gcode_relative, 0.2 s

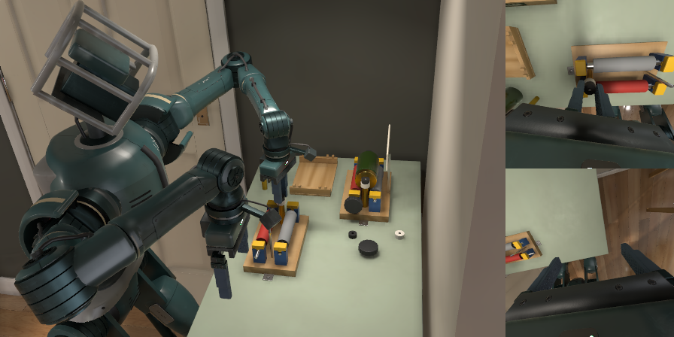R 363 -201 270, 0 -1 -100, 0 -100 1, 110. L 348 250 111, 0 0 -100, -27 -96 0, 21. Base. Camera 635 -919 957, -25 81 -53, 97 23 -9

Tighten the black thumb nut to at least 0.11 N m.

T2 G91 G1 X0.1 Y-0.3 Z-0.2 A-0.1 B0.0 C-22.0 S11.9
